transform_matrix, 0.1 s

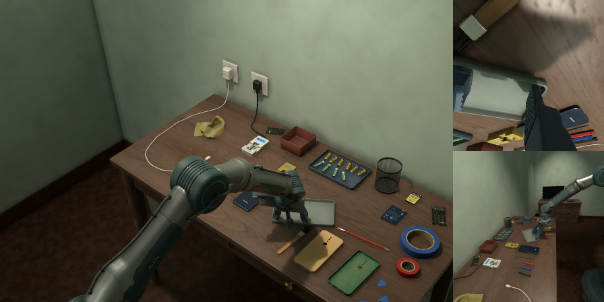R 758 41 27, 27 36 -89, -61 78 13, 72. Camera -220 -743 1295, 55 56 -62, 68 -73 -6
matrix: -0.746 -0.610 0.267 0.758 -0.509 0.781 0.363 0.041 -0.430 0.135 -0.893 0.027; gripper: 0.072

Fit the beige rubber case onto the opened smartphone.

matrix: -0.753 -0.600 0.271 0.756 -0.499 0.788 0.360 0.037 -0.429 0.136 -0.893 0.040; gripper: 0.090
